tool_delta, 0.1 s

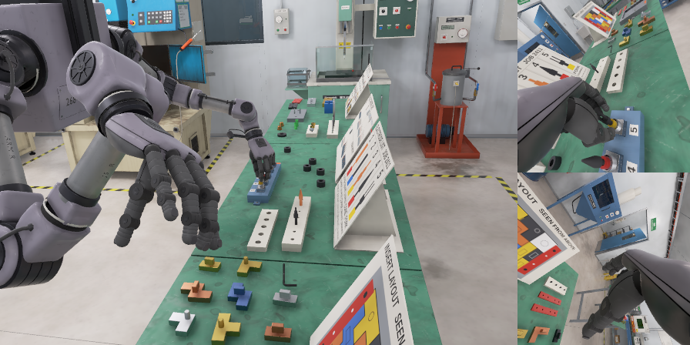R -115 222 382, -9 82 -57, 89 -19 -41, 96, tips 15 -12 123, 26 105 124, 5 106 125, -16 106 122, -40 102 103. L -27 576 1387, 3 100 -5, -41 6 91, 31, tips 15 -23 124, 23 -70 125, 5 -69 125, -11 -40 65, -27 -37 59. Base. Camera 666, -2 38 93, 100 6 0

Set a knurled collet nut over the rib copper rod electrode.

L500500496500500500499t500499500i500500500m500501500r500500501l499500500
